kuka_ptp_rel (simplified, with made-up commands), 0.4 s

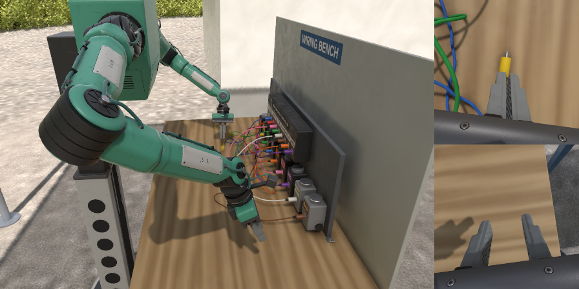R joints 18 82 -61 117 34 -41 59, 431 -453 174, 42 0 -91, 0 -100 0, 36. L joints 14 64 -52 90 89 -55 -91, 404 404 68, -7 -42 -91, -99 15 0, 3. Torso joints 904. Base. Camera 280 -1105 755, 6 90 -44, 100 -7 -2

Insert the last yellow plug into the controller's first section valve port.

L: PTP_REL {A1 0.07, A2 -0.31, A3 -0.03, A4 -0.43, A5 -0.06, A6 -0.03, A7 -0.20}
L: GRIP(6.5)
